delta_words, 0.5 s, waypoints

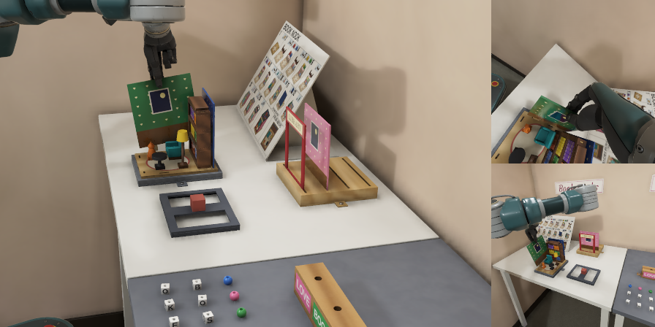R -206 467 1563, 14 98 -14, -17 16 97, 0, tips 15 40 125, 24 53 126, 7 55 125, -10 43 56, -22 42 51. Base. Camera 1462, 0 40 92, 100 -1 0

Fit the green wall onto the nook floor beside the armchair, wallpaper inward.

R down 5 tipaway 0t504517494i498491496m499492496r500500500l500500500 B500500500
